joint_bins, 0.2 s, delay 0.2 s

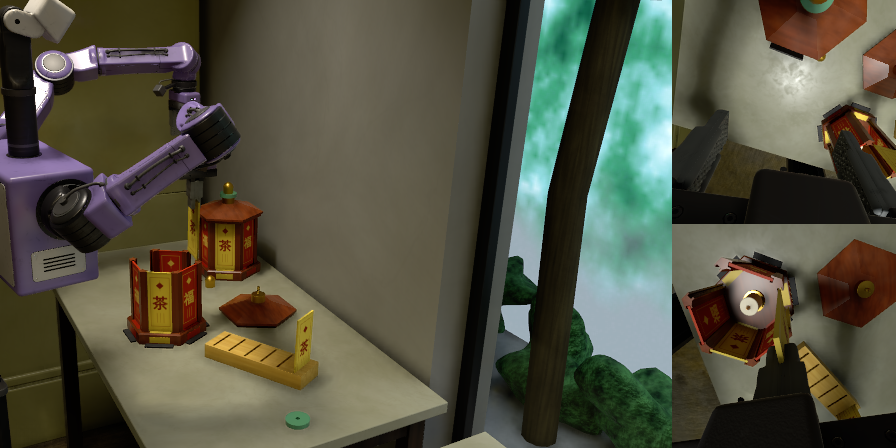R joints 130 26 68 105 -28 -89 14, 435 -33 337, 1 9 -100, 98 -17 0, 2. L joints 140 26 40 65 -5 -113 57, 580 260 437, 0 0 -100, 0 -100 0, 94. Torso joints 803. Base. Camera -452 -1529 885, 64 70 -32, 75 -66 5

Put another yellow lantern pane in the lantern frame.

123 116 122 125 121 133 131 1 128 128 128 128 128 128 128 255 128 128 128 128
